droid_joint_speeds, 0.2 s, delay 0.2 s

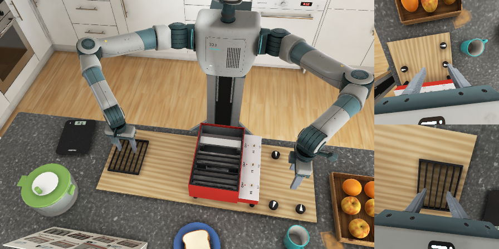R joints 109 59 -123 103 -84 72 40, 575 -412 992, -1 0 -100, 0 -100 0, 65. L joints 104 44 -99 82 -80 92 -52, 684 331 1122, 0 1 -100, 100 -1 0, 72. Torso joints 777. Base. Camera 1288 76 2193, -59 -15 -79, -18 98 -5

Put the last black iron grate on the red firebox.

[-0.15, -0.04, -0.02, -0.07, -0.07, -0.13, 0.00, 0.49, 0.00, 0.00, 0.00, 0.00, 0.00, 0.00, 0.00, 0.44, 0.000, 0.000, 0.000, 0.00]
